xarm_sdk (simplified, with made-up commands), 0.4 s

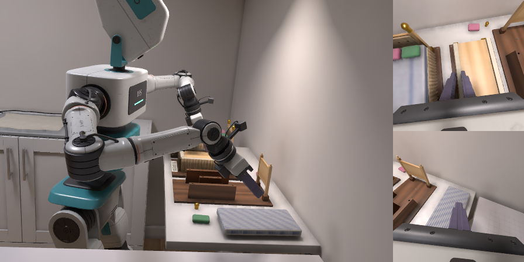R 593 -252 1044, 61 35 -71, 50 -87 0, 0. L 391 244 993, 42 10 -90, 25 -97 0, 18. Base. Camera 518 -1215 1473, -12 96 -27, 98 15 10
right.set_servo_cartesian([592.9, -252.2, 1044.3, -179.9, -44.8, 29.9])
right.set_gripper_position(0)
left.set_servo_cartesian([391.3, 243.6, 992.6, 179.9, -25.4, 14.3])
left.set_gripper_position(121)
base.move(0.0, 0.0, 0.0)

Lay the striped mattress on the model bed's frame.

right.set_servo_cartesian([594.8, -255.2, 1039.8, -179.9, -44.8, 30.4])
left.set_servo_cartesian([390.2, 242.9, 996.4, 179.9, -25.4, 14.3])
left.set_gripper_position(214)
base.move(-0.1, 0.0, 0.0)
